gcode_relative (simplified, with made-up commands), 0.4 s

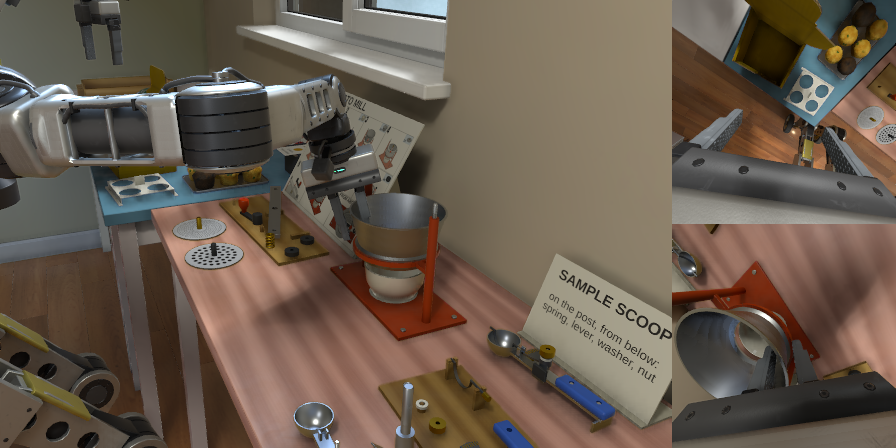R 474 -357 119, 21 -16 -96, -77 58 -27, 24. L 380 420 299, 0 0 -100, 16 -99 0, 110. Base. Camera -92 -1003 494, 58 71 -39, 78 -63 1

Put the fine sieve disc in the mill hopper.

T1 G91 G1 X-8.7 Y11.1 Z46.5 A0.2 B0.1 C0.0 S24.5
